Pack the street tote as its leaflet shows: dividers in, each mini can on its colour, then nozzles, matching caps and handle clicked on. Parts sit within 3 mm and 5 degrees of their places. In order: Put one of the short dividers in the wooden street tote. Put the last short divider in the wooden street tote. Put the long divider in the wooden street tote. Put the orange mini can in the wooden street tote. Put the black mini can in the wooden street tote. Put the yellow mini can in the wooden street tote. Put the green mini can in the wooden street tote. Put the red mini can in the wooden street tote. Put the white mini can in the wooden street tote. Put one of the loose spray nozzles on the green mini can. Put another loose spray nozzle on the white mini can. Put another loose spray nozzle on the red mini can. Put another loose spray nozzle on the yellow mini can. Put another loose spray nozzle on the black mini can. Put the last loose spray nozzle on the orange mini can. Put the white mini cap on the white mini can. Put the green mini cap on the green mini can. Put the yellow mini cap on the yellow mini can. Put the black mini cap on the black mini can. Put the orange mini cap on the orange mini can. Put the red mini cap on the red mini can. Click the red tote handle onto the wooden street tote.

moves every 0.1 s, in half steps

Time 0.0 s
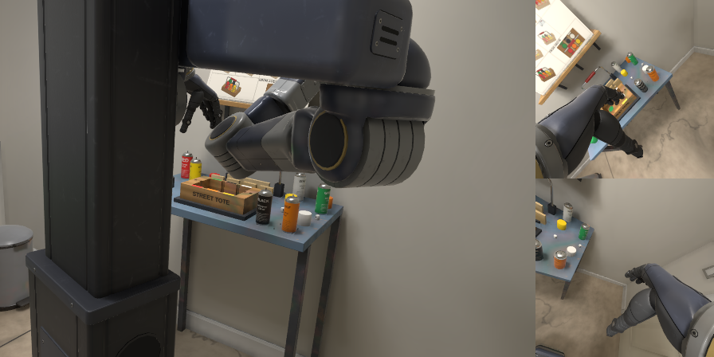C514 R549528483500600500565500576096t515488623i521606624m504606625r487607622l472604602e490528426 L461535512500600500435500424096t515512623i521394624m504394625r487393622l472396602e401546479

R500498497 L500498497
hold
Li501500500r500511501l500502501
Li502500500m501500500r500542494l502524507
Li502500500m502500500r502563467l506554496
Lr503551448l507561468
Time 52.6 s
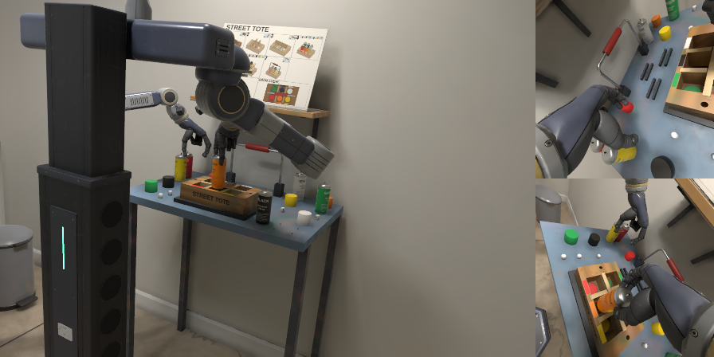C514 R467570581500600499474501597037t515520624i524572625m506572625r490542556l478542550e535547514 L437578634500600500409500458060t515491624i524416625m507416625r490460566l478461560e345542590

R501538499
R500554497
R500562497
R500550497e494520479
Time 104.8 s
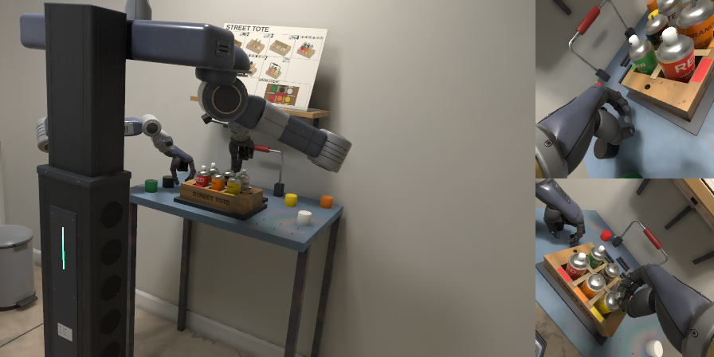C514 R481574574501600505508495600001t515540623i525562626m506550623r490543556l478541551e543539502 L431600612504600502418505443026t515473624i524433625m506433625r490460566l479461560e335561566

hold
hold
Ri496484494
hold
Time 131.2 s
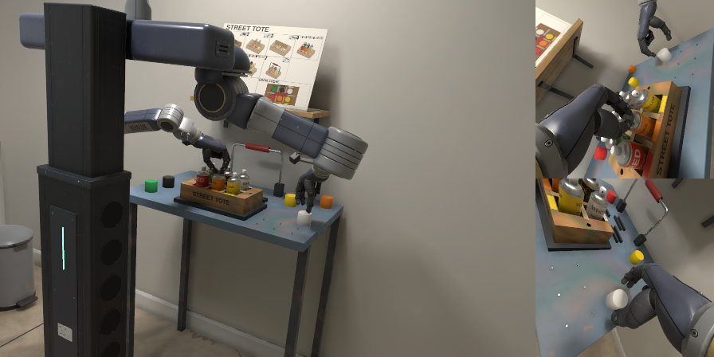C514 R539594559500600500474500596060t515509624i524584625m506584626r490540566l478539560e541532458 L466578580519594528408528471005t514462623i524442625m507440626r490457556l478458551e362556589

L496518501498540504500
L494520503500540503500e460436524
L494520503499536501500
L496520501497522503500
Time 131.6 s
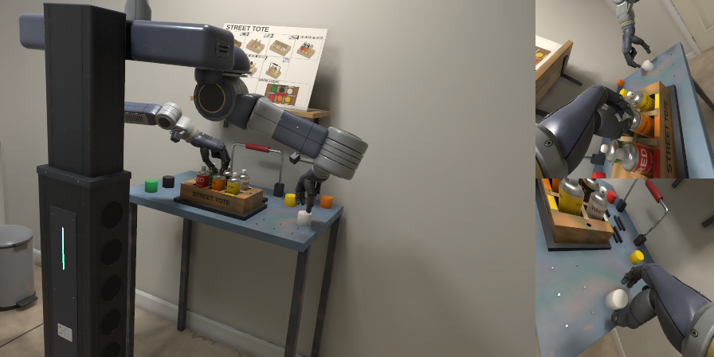C514 R539594559500600500474500596060t515509624i524584625m506584626r490540566l478539560e542532458 L466579580527594521404527500004t516460623i525442625m506440626r490457556l478458551e353543595

hold
hold
hold
hold
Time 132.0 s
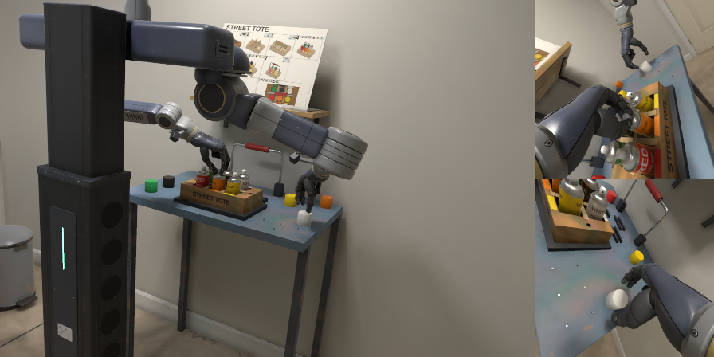C514 R539594559500600500474500596060t515509624i524584625m506584626r490540566l478539560e542532458 L466579580527594521404527501004t516460623i525442625m506440626r490457556l478458551e353541595

R505516509 L494520500
R511532517t500505500i500496500m500496500 L492518500t501484494i497510497m499511495
R508538514t500506500i500495500m500495500 L494514500t500495498i499503499m500504498
R503534506i500495500m500495500 L496508501t500501500i500499500m501500500
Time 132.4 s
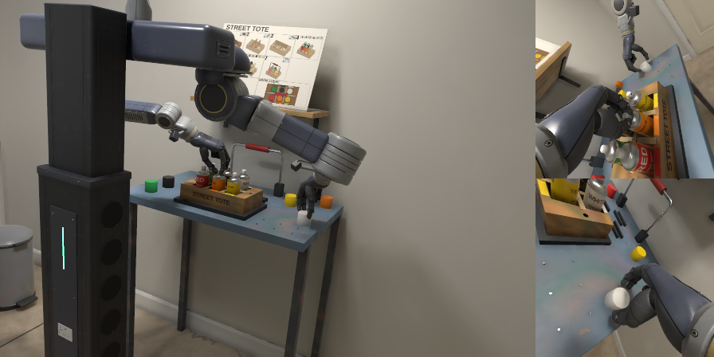C514 R541601561499600500474500596052t515514624i524580625m506580626r490540566l478539560e542536461 L465579580526594520404527501005t516459623i526440626m506438626r490457556l478458551e352540595

R499520501t500504500i500495500m500495500 L497504500t500503500i500499499m501499500
Rt500504500i500495500m500495500 L499498499t500504501i500498500m500498500
Ri500495500m500494500 L499496499t500505500i500497499m500497499
Rt500504500i500495500m501494500 L499494499t500510501i499494500m500494499r500500503l501502503
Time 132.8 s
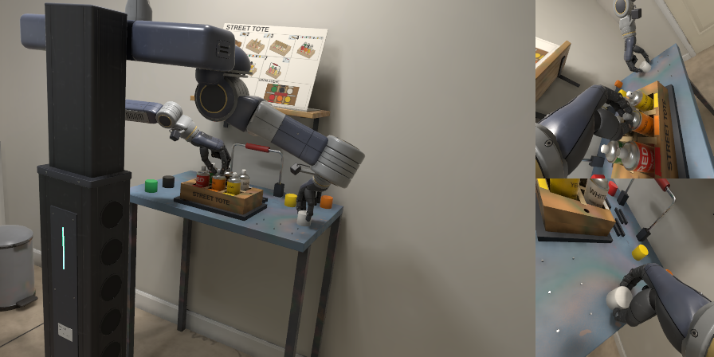C514 R541603562500600500474500596042t515517624i524575625m506574626r490540566l478539560e541538462 L465578580526595520403526501014t516465623i526437625m506435626r490457556l478458551e353540596

Rt500504500i500495500m501494500 L499488499i498495500r500501504l500501503
R499498499t500499500i500495500m500500499 L499480499m500499500r500502507l500501504
Rt500505500i500498500m500497499 L494464503t499503500r500501504l500501502
R497494500t501516497i499495498m499493497r500501498l501501498 L483456505499498501500t499505500i500497500m500498500r500499503l501502504
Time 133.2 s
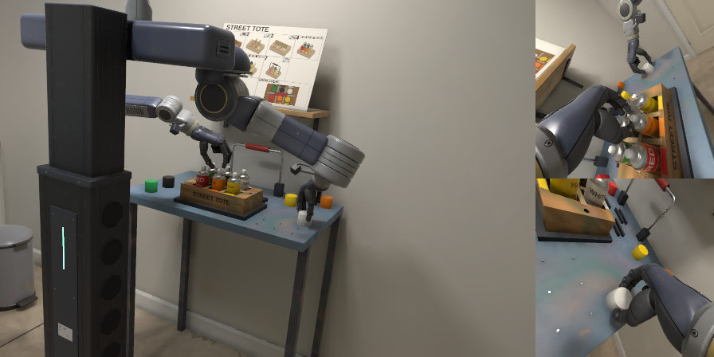C514 R541603562500600500474500596040t515517624i524572626m506572625r490540566l478539560e541538462 L465572581525595520403526501025t515472624i524433625m506433625r490459562l478460555e353536597

R493476501t502526494i499491497m499488496r500500497 L453472517494490505500t500513500i500488500m500489500r500500502l501501504
R484454504t502526493i499489497m499487496l501501497e510472502 L423494531490484507500t500518501i500483500m500483500r500500502e424462472
R458444517t502525494i499487498m500486496r500500497e517462512 L407506538488482508500t500514500i500487500l500500502
R431444532r500500497l500500498 L403512536488482508500r500501501
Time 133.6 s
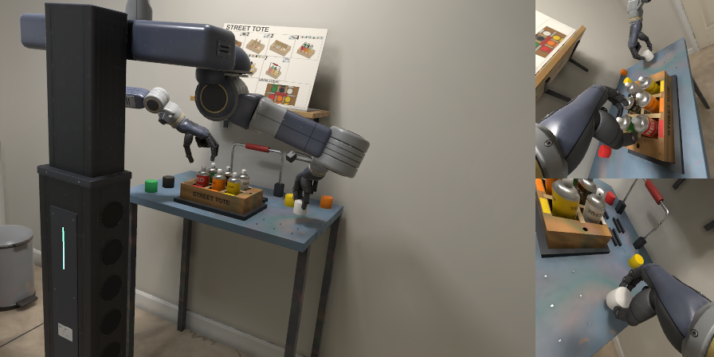C514 R535593564500600500474500596035t516521624i524570625m506571625r490540562l479540557e543532462 L448571588518597516403520488058t515489624i524417626m506416626r490459565l479461559e338528592

R421448538r500500497l500500498 L404520538488482511500r500501501
R419450540r500500497l500500498 L405526537488482511500t500501500r500501501
R419450540e519468556 L408532534490482510500
R418450538t501525493r500501497l500501498e518466563 L411536531490482510500r500500501
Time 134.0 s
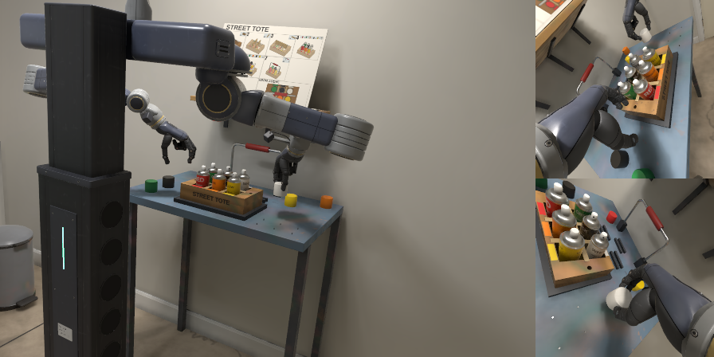C514 R517582574500600500474500596035t516520624i524570625m506570625r490540559l479540554e547526473 L427578596509599509404511473060t515491624i524416626m506415625r490460566l478461559e321522577

R418450538e513472570 L411540528490484510500
R418450538e510472572 L411542528490484510500
R418448538r500501498l500501498 L414544528491484508500
R418452538 L421544527491486508500e479486463
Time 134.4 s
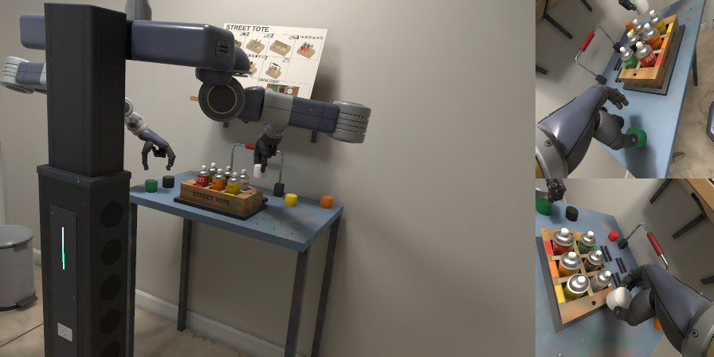C514 R499571583500600500474500596034t515521624i524570625m506570625r490541557l478541552e550519489 L408588602502600502408503461060t515491624i524416626m506415625r490460566l478461560e313518565

R422462537 L447542517494490505500e489496480
R431476532i498489497r499502499 L473540509497494503500
R458506520 L491524503
R486532505
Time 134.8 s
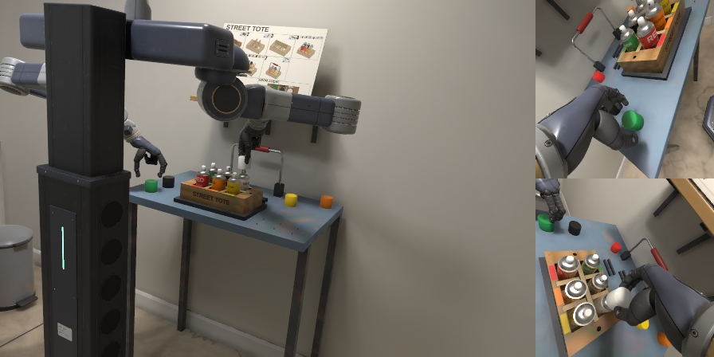C514 R487569589500600499474501596035t515521624i523570625m506571625r490543556l478542551e548516505 L402594604500600500409500457060t515491624i524416626m506415625r490460566l478461560e311519561

R500528497 L502498496
hold
R502500496
hold
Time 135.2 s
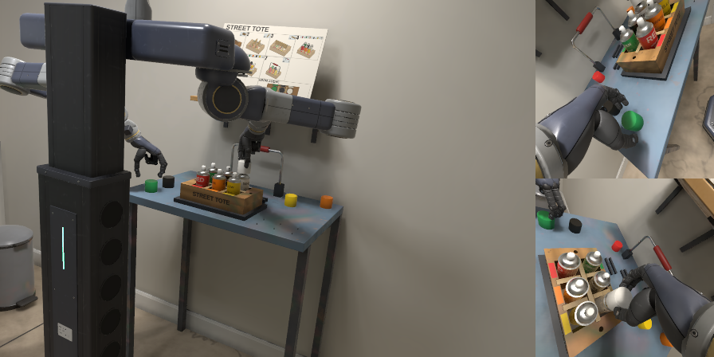C514 R487572588500600500474500596037t515520624i523571625m506571625r490543556l478542551e547519505 L402594604500600500409500457060t515491624i524416626m506415625r490460566l478461560e311519561

hold
hold
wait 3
R502500496
hold
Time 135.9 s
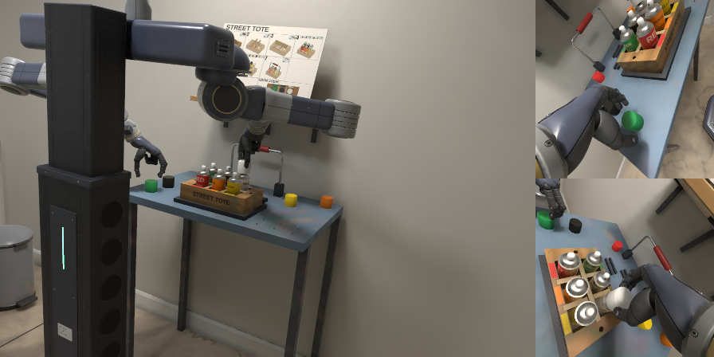C514 R487572589500600500474500596037t515519624i523571625m506572626r490543556l478542551e547519504 L402594604500600500409500457060t515491624i524416626m506415625r490460566l478461560e311519561

hold
hold
R501506499t504538487i498481494m499480492r500500501
R501514501503500500500t505547480i498476492m499475489
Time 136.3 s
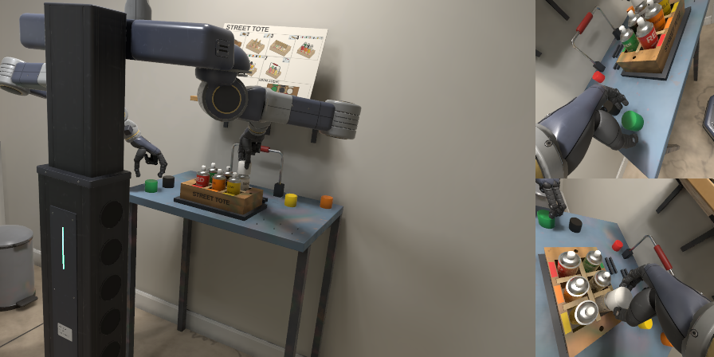C514 R488573588500600500474500596037t515520624i523571625m505571625r490543556l478542551e547519504 L402594604500600500409500458060t515491624i524416626m506415625r490460566l478461560e311519561

R501522501t505548479
R501530499t506549478i497475491m500473488e497510503
R500540497r500500499
R500550494
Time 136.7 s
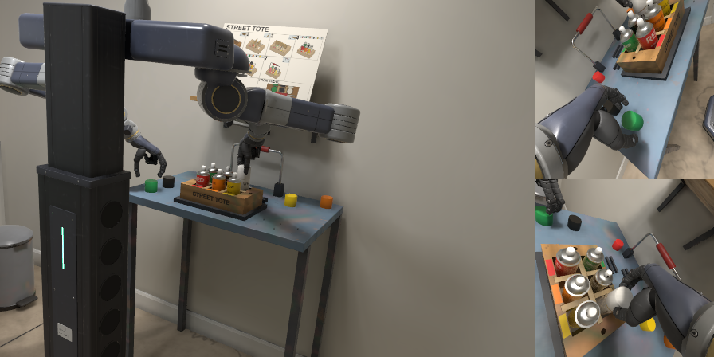C514 R487577589499600503474497596036t516519624i524569625m508570624r490543556l478542551e547522504 L402594603500600500409500458060t515491624i524416626m506415625r490460566l478461560e311519562

R502550496
R504540496m497475490
L504500502
hold
hold
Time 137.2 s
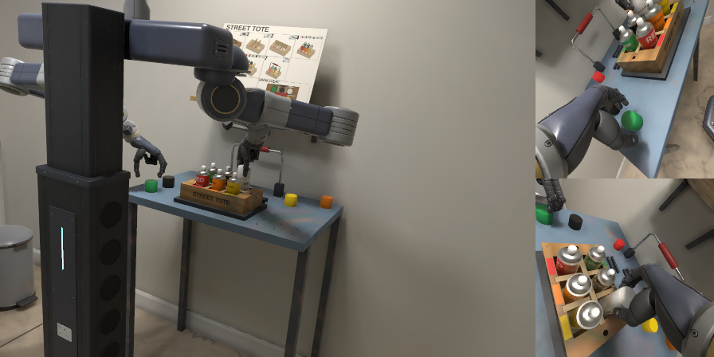C514 R487579589499600503473497596035t515519624i524568624m507570624r490543556l478542551e547524504 L402594603500600500409500457060t515491624i524416626m506415625r490460566l478461560e312519562

hold
R506526495t502528493i499488497m499487496 L507516513
R507520496t500499500i500499500m500499500 L511532523t500495500i500504500m500504500
R507516496t500498500i500501500m500501500 L511536517i500505500m500505500
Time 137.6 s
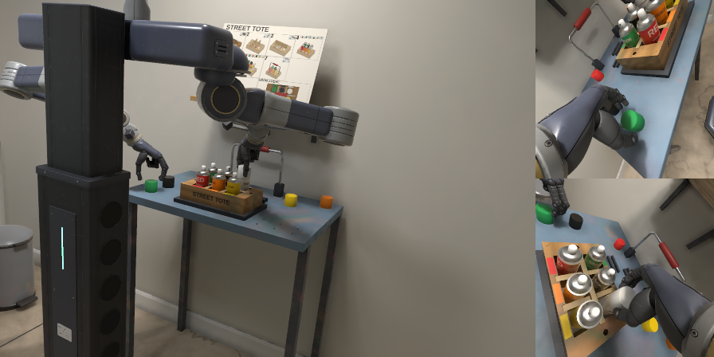C514 R487580589500600502473498596038t516516624i524569624m506571624r490543556l478542551e547524504 L403599606500600500409500458056t515489624i524418626m506417625r490460566l478461560e313522564

R506510495t500498500i500503500m500502500 L507532507t500495500i500505500m500505500
R502496496t500498500i500504500m500503500 L501518499t500496500i500505500m500505500
R500488494t500494500i500509501m500508501r500499502l500499501 Lt500496500i500505500m500505500
R499488496500500500500t500493500i500512501m500511501r500497503l501497503 Lt500496500i500506500m500505500
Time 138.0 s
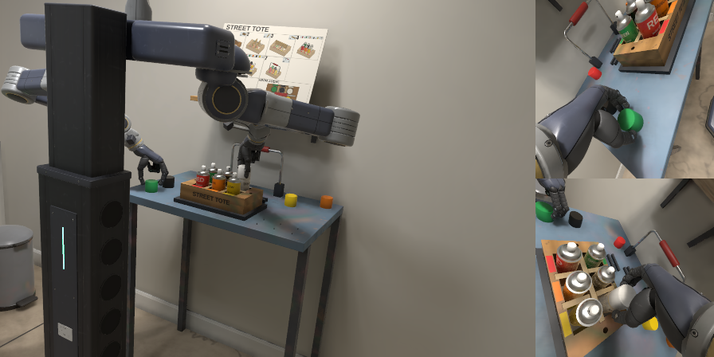C514 R488579589500600501474499596049t515512624i524576625m506577625r490542557l478541552e547524504 L404602607500600500409500458044t515484624i524424626m506424625r490460566l478461560e314525565

R500490497t500496500m500508501r500499505l500499504 Lt500496500i500506500m500505500
R500486500t500499500i500504500r500499503l500499503 L500500500t500496500i500506500m500505500
R501478499t500501500r500500502l500500502 Lt500501500i500501500m500502500
R506466500r500501504l500500503e504474499 Lt501488498i499506498m500505498r500500499l500500499
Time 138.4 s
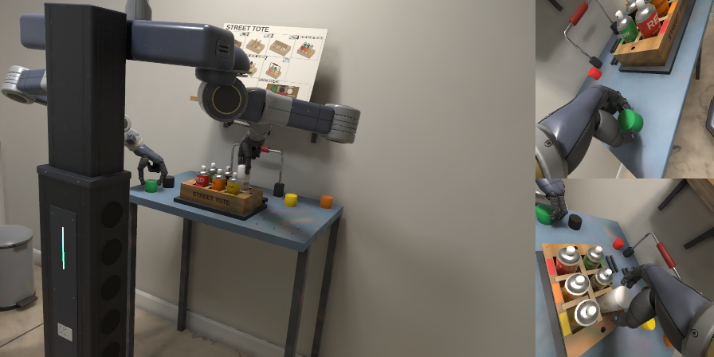C514 R488575589499600501474499596058t515510624i524582625m506583625r490541561l478539555e547522504 L404602607500600500409500457041t515484624i524428626m506427626r490460566l478461559e314525565

R517460503t500499500i500502500m500502500r500501504 L500496497t502474494i498511497m500510496r500500497l501500497
R549482514t500499500l501501503 L503478497t503464489i498516495m499515494
R580514524r500500502l501500502 L513456496t503467490i498516496r500500497
R595532529r500499501 L541446494t503467489i498518495m499517494r500500497l501500498e516474534
